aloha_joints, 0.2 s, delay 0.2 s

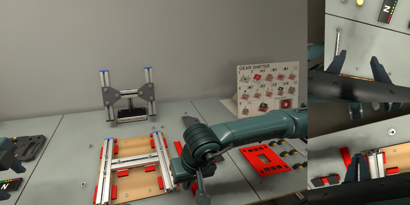R joints 78 49 -95 139 -106 87 -89, 277 -151 936, 0 0 -100, -1 100 0, 6. L joints 78 80 -79 125 87 -90 -46, 349 336 993, 0 0 -100, 100 0 0, 58. Torso joints 439. Base. Camera 115 -16 1382, 79 -15 -59, -18 -98 0
[1.354, 1.402, -1.384, 2.182, 1.523, -1.570, -0.795, 0.53, 1.357, 0.855, -1.659, 2.430, -1.854, 1.518, -1.559, 0.05, 0.439, 0.000, 0.000, 0.000]

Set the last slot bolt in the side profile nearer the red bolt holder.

[1.356, 1.402, -1.383, 2.183, 1.526, -1.572, -0.795, 0.53, 1.325, 0.679, -1.697, 2.369, -1.907, 1.516, -1.436, 0.00, 0.438, 0.000, 0.000, 0.000]
